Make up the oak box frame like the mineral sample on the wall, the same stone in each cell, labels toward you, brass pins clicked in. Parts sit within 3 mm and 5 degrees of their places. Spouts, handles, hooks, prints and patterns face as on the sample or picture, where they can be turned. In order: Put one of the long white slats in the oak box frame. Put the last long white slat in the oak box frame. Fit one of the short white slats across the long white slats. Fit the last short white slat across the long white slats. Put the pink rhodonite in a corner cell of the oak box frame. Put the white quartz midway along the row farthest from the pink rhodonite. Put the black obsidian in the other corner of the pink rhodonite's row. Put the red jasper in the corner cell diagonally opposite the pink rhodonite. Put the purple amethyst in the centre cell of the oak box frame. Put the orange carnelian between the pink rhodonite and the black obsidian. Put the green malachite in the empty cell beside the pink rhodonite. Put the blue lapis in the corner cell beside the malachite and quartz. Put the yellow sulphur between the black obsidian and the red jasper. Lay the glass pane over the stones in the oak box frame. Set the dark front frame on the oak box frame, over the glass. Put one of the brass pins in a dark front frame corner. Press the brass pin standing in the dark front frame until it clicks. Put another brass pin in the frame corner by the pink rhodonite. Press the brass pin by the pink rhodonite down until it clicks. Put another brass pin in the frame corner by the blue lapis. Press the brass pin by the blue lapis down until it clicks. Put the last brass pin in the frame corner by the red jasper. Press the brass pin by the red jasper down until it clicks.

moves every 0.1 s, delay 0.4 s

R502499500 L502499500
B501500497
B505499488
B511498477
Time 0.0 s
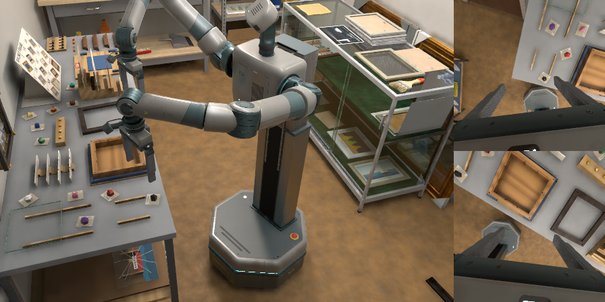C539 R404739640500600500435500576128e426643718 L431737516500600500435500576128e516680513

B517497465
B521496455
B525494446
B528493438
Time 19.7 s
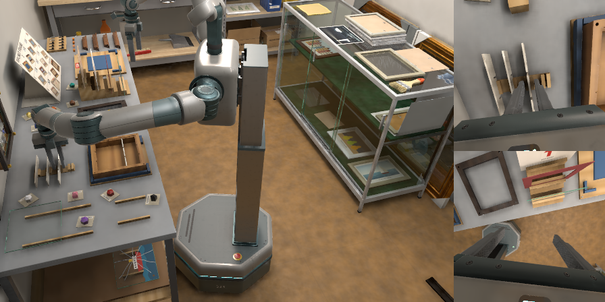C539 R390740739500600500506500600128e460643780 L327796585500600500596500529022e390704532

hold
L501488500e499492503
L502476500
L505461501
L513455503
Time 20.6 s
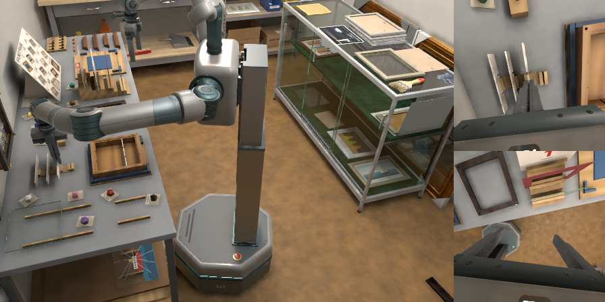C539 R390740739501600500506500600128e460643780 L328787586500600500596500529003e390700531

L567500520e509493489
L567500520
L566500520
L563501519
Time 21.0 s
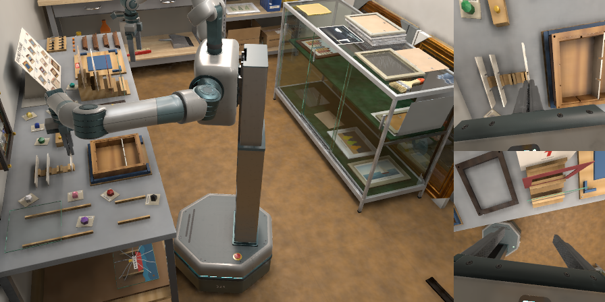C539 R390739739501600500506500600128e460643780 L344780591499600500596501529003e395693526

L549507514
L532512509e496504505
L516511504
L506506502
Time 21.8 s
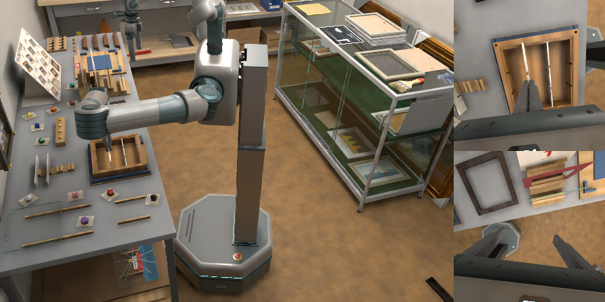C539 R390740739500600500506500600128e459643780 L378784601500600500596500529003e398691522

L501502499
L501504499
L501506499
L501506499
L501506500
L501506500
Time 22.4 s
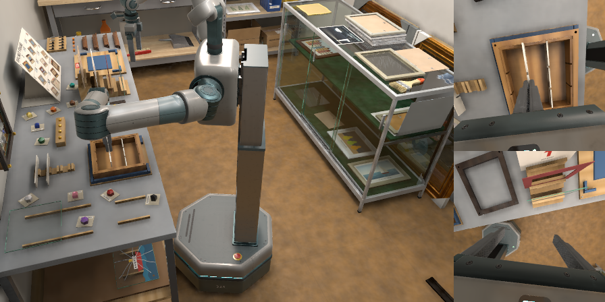C539 R390740739500600500506500600128e459643780 L378784601500600500596500529003e397692522

L501506500
L501506500
L501506500
L501506500
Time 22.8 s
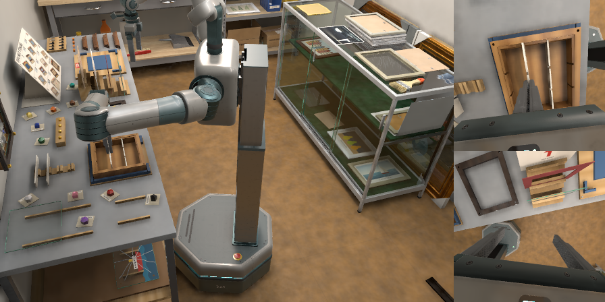C539 R390740739500600500506500600128e459643780 L378787601500600500596500529003e397693522

L501506499
L501506499
L501506499
L501506500
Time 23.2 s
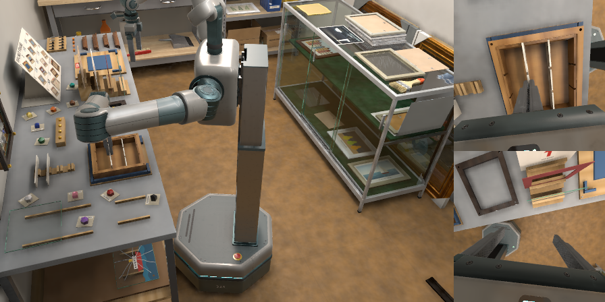C539 R390740739500600500506500600128e459643780 L378789601500600500596500529003e397695523

L501506500
L501506500
hold
L501502499
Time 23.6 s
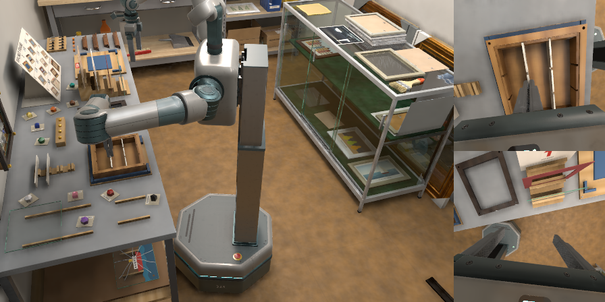C539 R390740739500600500506500600128e459643780 L378792601500600500596500529003e396696523

L501499499
hold
hold
L501499500
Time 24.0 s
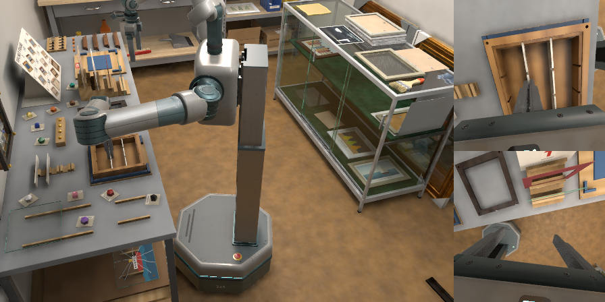C539 R390740739500600500506500600128e459643780 L378794601500600500596500529003e396698523

hold
hold
L501499500500500500517
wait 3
L501498499
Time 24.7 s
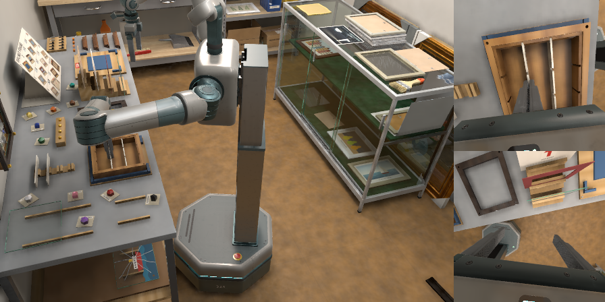C539 R390740739500600500506500600128e459643780 L378794601500600500596500529005e396698523

L501488499
L499478499500500500506
L489471496
L476472492
L460481487
L449491483e499498502
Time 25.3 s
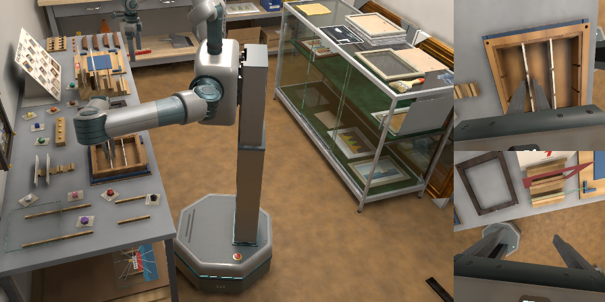C539 R390740739500600500506500600128e459643780 L378793601500600500596500529020e396697523

L443498482
L442500481
L442499482
L442499481e489506515
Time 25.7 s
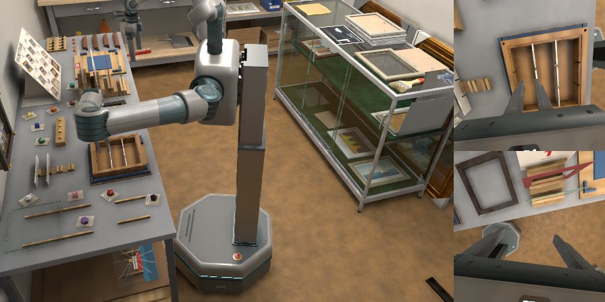C539 R390740739500600500506500600128e459643780 L371784599500600500596500529026e398693522

L442500481e487508518
L442500481e486508521
L443500482e484510525
L446501483e483511528
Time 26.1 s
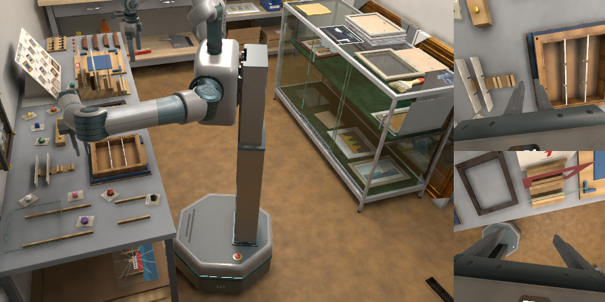C539 R390740739500600500506500600128e459643780 L350783593501600500596499529026e396695524

L457503487
L471505491
L485505495
hold
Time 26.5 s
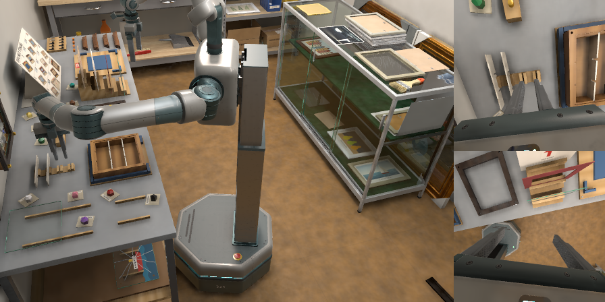C539 R390740739500600500506500600128e459643780 L329783586501600500596499529026e391697531

hold
hold
hold
L501511500
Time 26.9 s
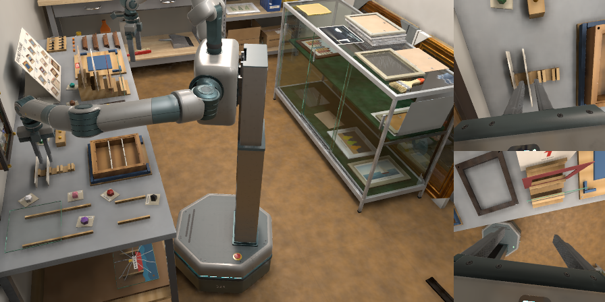C539 R390740739500600500506500600128e460643780 L316785582501600500596499529026e387700537

L501523500
L502529500
L501526500
L501516500
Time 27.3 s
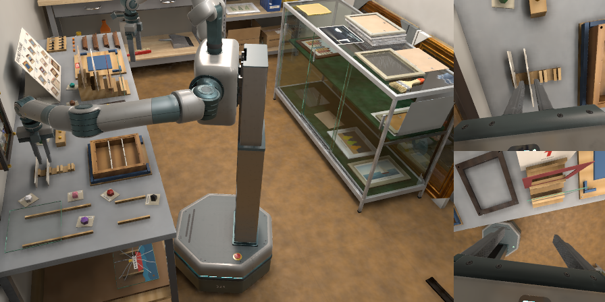C539 R390740739500600500506500600128e460643780 L316785582500600500596500529026e387701537

L501507500
hold
hold
hold
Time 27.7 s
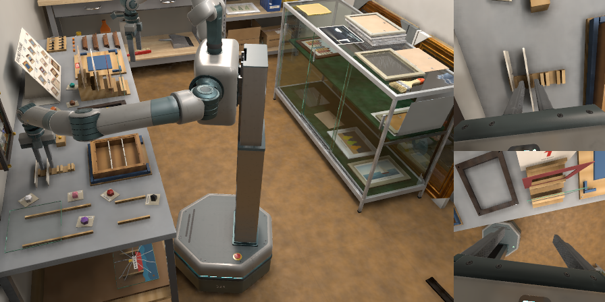C539 R390740739500600500506500600128e460643780 L316794582500600500596500529026e386706538

L501499499500500500474
hold
hold
hold
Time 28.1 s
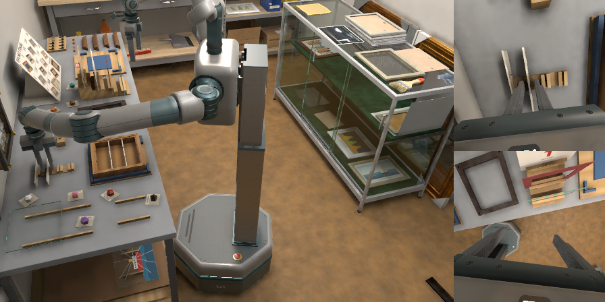C539 R390740739500600500506500600128e460643780 L316796582500600500596500529026e386707538

hold
hold
L502488500e500492502
L502477500
L503462500500498501500
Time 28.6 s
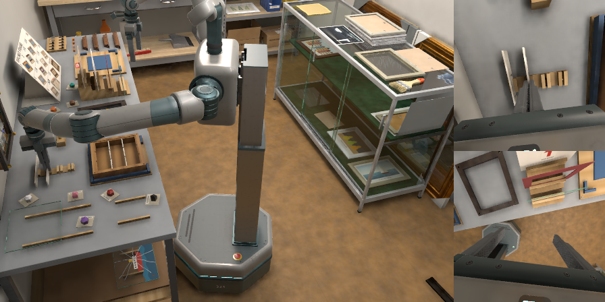C539 R390740739500600500506500600128e460643780 L316796582500600500596500529003e386707538

L508456503500495500500
L525464510500484500500
L543480517500472499500e511478485
L556493523500463500500
L561498525501460499500
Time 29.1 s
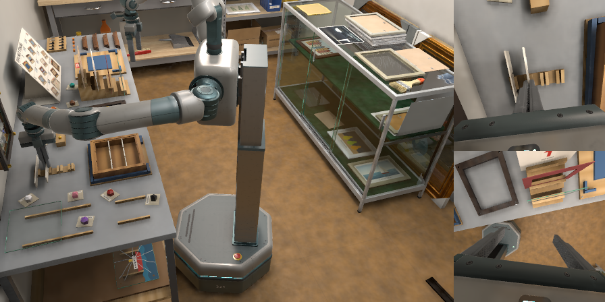C539 R390740739501600500506500600128e460643780 L316790582500600500596500530003e387703537

L562500526501459499500
L561500526501459499500e507489492
L561500526501460499500e505488496
L562500526501460499500e503488500
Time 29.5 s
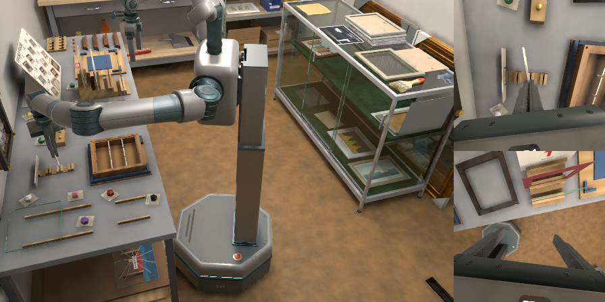C539 R390739739501600500506500600128e460643780 L328780587499600499583501555003e391694532

L562500526501459499500e501489503
L561500526501459499500
L560500526501460499500
L557501524500462499500
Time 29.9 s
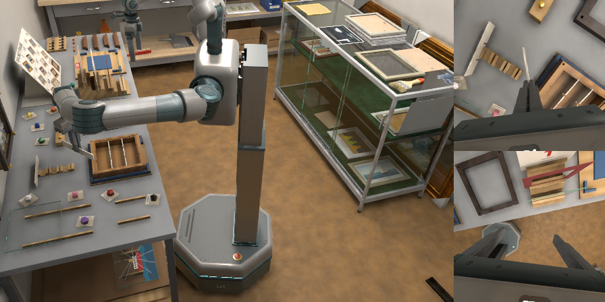C539 R390740739501600500506500600128e459643780 L349780597499600500547501588003e394690528

L545507519500471499500
L529512512501481499500
L514512505501491499500e495506507
Le498502503
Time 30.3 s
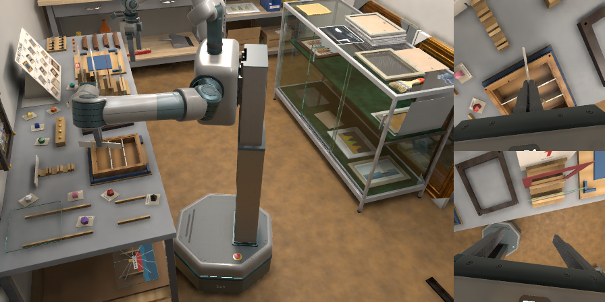C539 R390740739501600500506500600128e459643780 L371780606499600500499500600003e395685529

hold
L501499500
hold
hold
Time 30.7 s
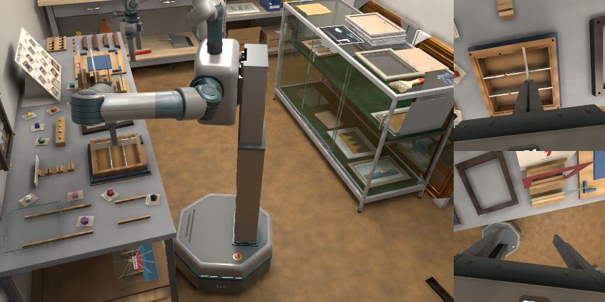C539 R390740740500600500506500600128e459643780 L383784611500600500471500596003e392686533

hold
L501501499
L501503499
L501505499
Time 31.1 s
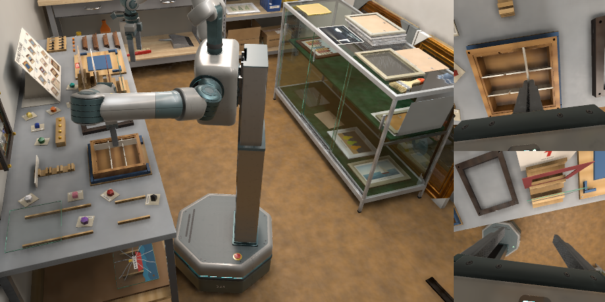C539 R390740739500600500506500600128e459643780 L383784611500600500470500596003e392685533

L501506499
L501506499
L501506499
L501506500
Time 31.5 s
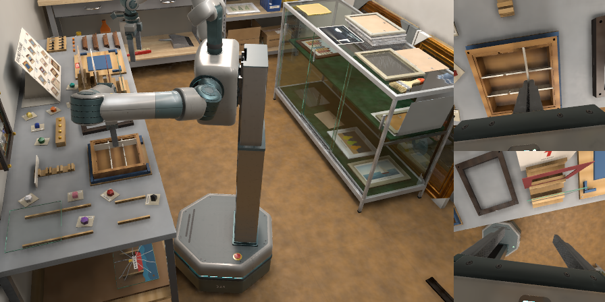C539 R390740739500600500506500600128e459643780 L383785611500600500471500596003e392686533

L501506500
L501506500
L501506499
L501506499
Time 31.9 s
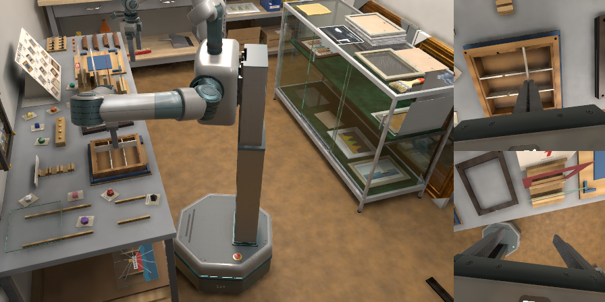C539 R390740739500600500506500600128e459643780 L383787611500600500470500596003e392687533

L501506499
L500506500
L501507500
L501507500
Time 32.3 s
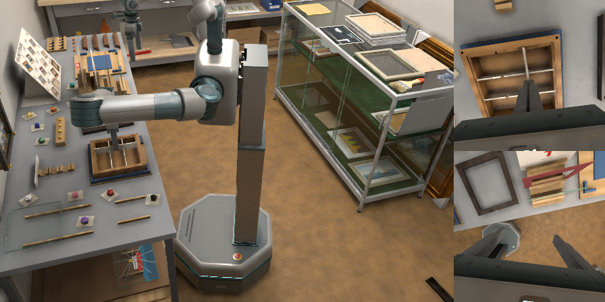C539 R390740739500600500506500600128e459643780 L383790611500600500470500596003e391689534

L501506499
L501505499
hold
hold
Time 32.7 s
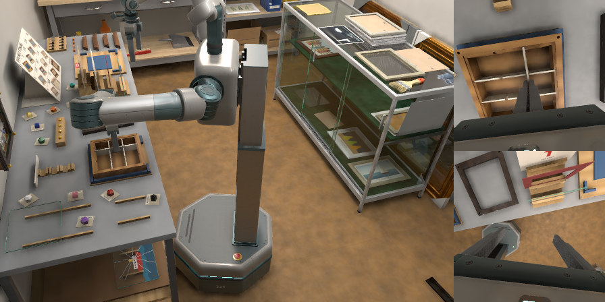C539 R390740739500600500506500600128e459643780 L383792611500600500470500596003e390691534

L501499499
hold
hold
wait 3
L501499500500500500517
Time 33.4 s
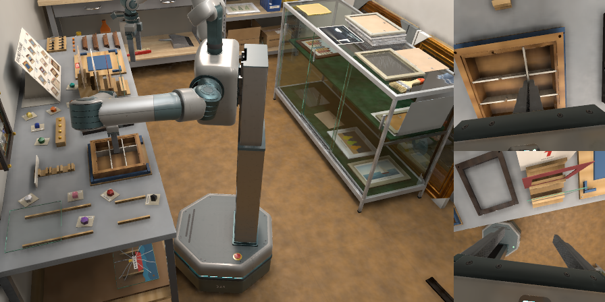C539 R390740739500600500506500600128e459643780 L383794611500600500470500596003e390692534

hold
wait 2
L501493499
L501481499
L493472496500505500506
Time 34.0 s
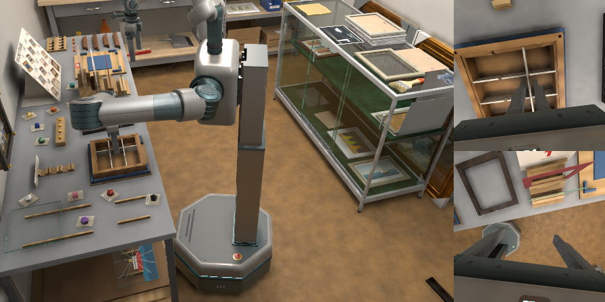C539 R390740739500600500506500600128e459643780 L383794611500600500470500596020e390692534

L479470490500513500500
L462477483500522500500
L450488478500529500500
L443496475500534500500e503506492
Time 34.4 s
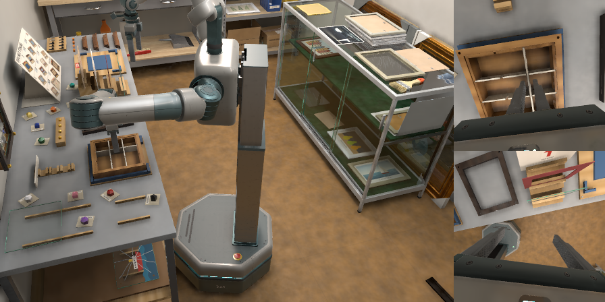C539 R390740739501600500506500600128e459643780 L383790611500600500471500596020e391691534

L440499473500536500500e500509496
L439500473500536501500e498511499
L439499473500536501500e495512504
L439499473500536501500e492513509
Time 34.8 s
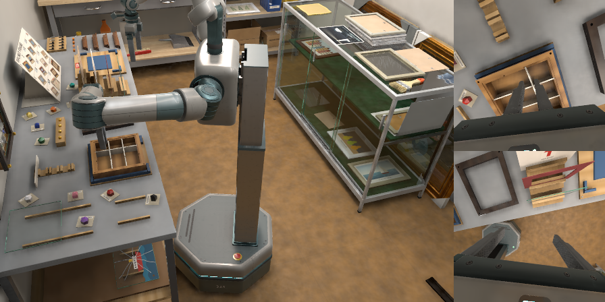C539 R390740739500600500506500600128e459643780 L369783606500600500498500600026e394688530

L439499474500537501500e490513513
L439500474499537502500
L439500474499536502500
L440500474499536502500
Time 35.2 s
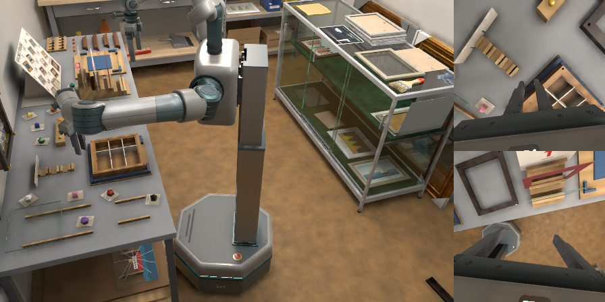C539 R390740739500600500506500600128e459643780 L347783596501600501541499591026e394691528

L440500474500536501500
L448502477500532501500e483518534
L461505483499524501500e486515532
L476505490499515502500
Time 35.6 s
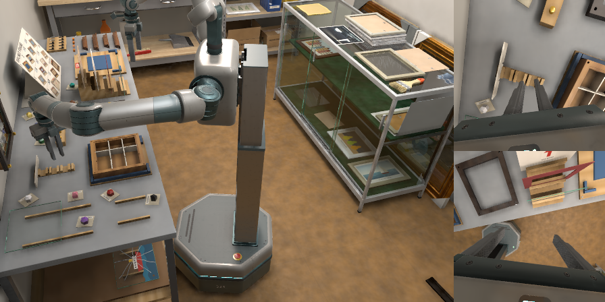C539 R390740739500600500506500600128e460643780 L325783587501600500576499564026e390696533

L489503495
hold
L500500499
hold
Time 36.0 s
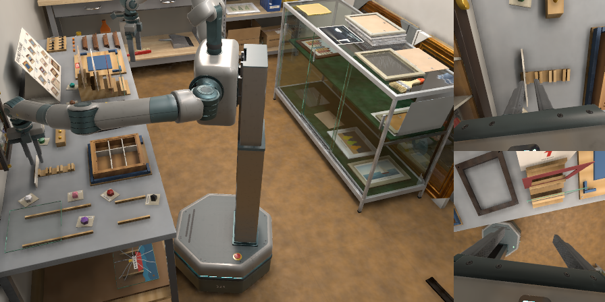C539 R390740739500600500506500600128e460643780 L307784579501600501594499533026e384702543

hold
L501511500
L501522500
L502529500
L501526500
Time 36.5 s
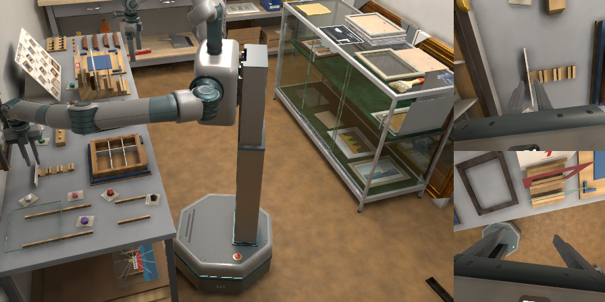C539 R390739739500600500506500600128e460643780 L305785579500600500595500530026e383704546

L502517500
hold
hold
hold
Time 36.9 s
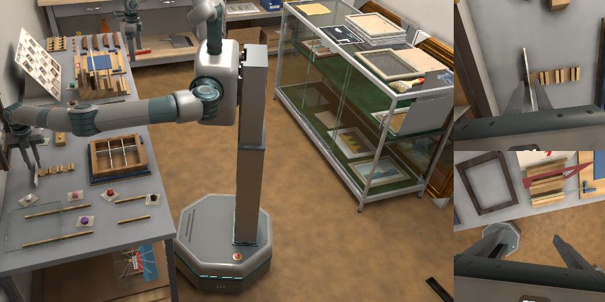C539 R390740739500600500506500600128e460643780 L305791579500600500595500530026e383707546

hold
L501499499500501500474
hold
hold
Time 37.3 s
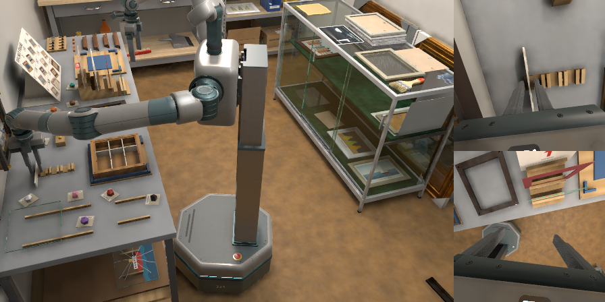C539 R390740739500600500506500600128e460643780 L305796579500600500595500530026e383710546

hold
hold
hold
L501488500
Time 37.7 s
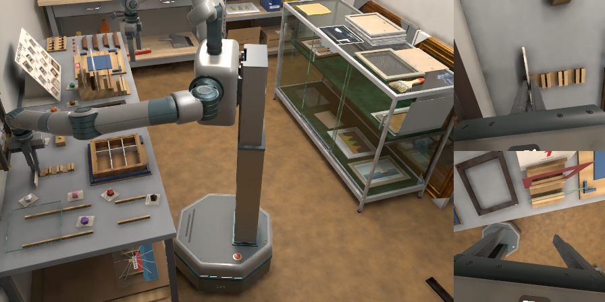C539 R390740739500600500506500600128e460643780 L305796579500600500596500529003e383710547

L502476500e500486502
L503462500500498500500
L509456501500496500500
L526465504500486500500
L546480508500476500500e517479466
L560493511501468500500e520482461
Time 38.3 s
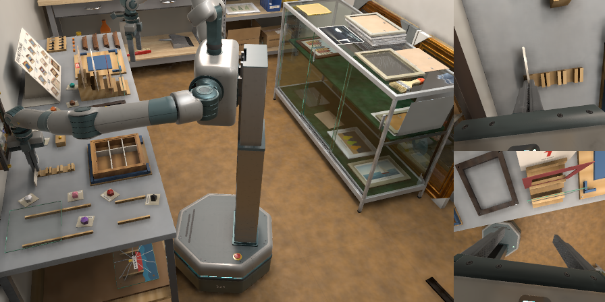C539 R390740739501600500506500600128e460643780 L305793579500600500596500529003e383708546

L565497512501466499500e520482466
L566500513501465499500
L566500513501465498500
L565500513501465499500
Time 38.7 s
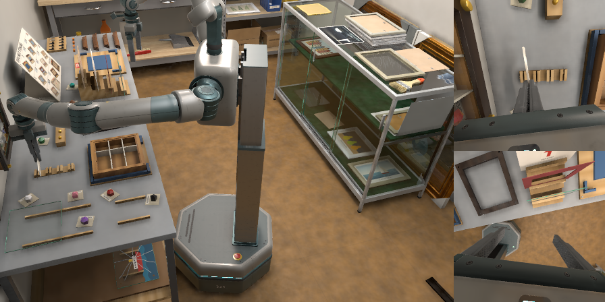C539 R390740740501600500506500600128e460643780 L313781580499600499590501543003e387699539

L565500513501465499500e515490481
L566500513501465499500e513490485
L565500513501465499500e512490487
L566500513501464498500e510494489
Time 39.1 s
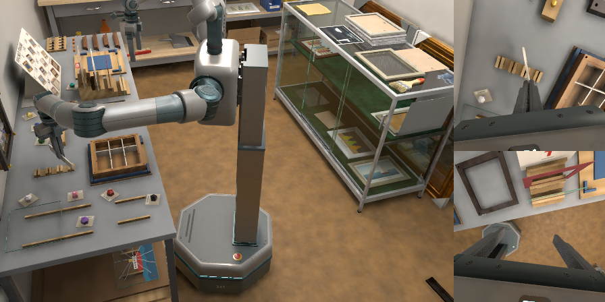C539 R390740739501600500506500600128e460643780 L335780585499600499565501576003e395693526

L565500513501464498500e508494492
L565500513501465499500e506494495
L561501512500467499500
L547507509500475499500
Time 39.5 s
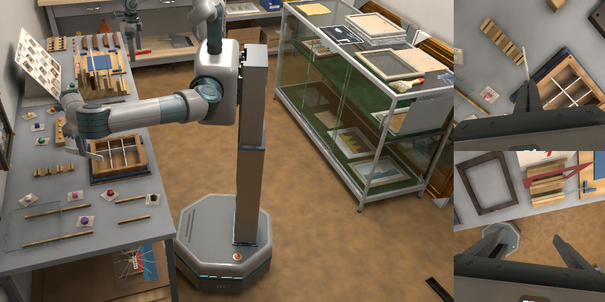C539 R390739739501600500506500600128e459643780 L358780590498600500527501596003e400689519

L530513506500484499500
L514512503
hold
hold
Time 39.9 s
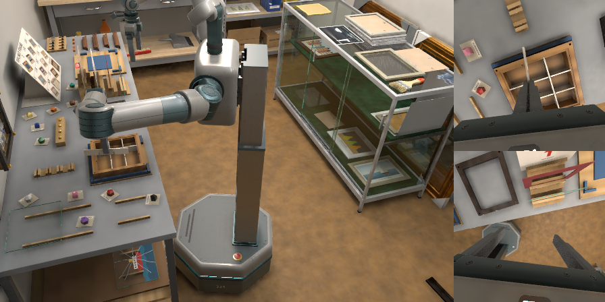C539 R390740739501600500506500600128e459643780 L380780594499600500484500599003e403686517

hold
hold
L502500500
L502503500
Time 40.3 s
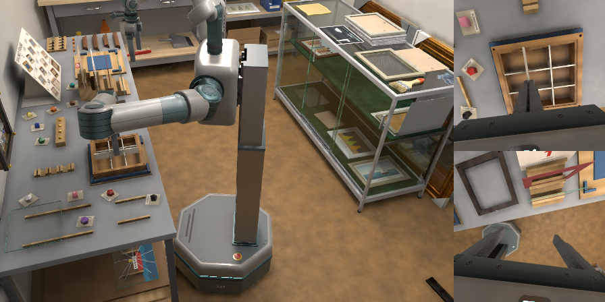C539 R390740739501600500506500600128e459643780 L388784596500600500471500596003e402688517

L502505499
L501506499
L501506499
L501507500
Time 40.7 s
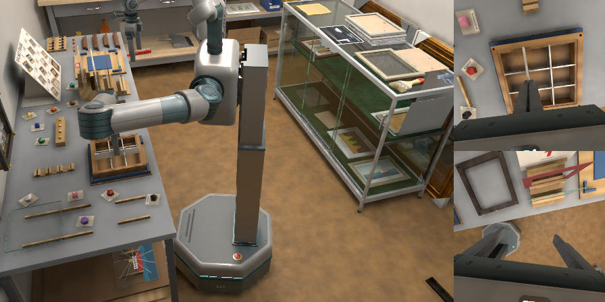C539 R390740739500600500506500600128e459643780 L388784596500600500471500596003e402688517

L501507500
L501506500
L501506499
L501506499
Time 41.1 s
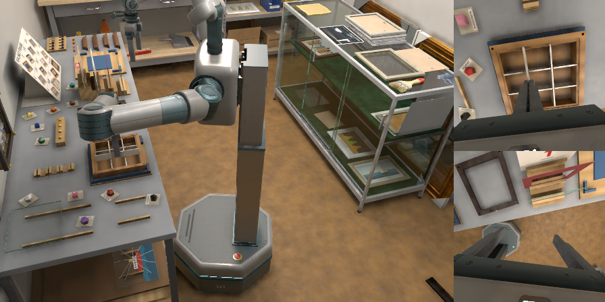C539 R390740739500600500506500600128e459643780 L388786596500600500471500596003e402689517

L501506500
L501506500
L501506500
L501506499
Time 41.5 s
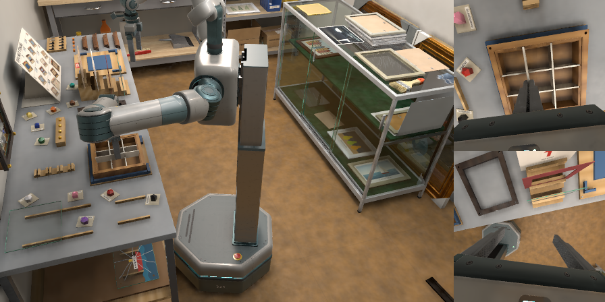C539 R390740739500600500506500600128e459643780 L388789596500600500471500596003e401691518

L501506500
L501506500
L501505500e498501502
hold
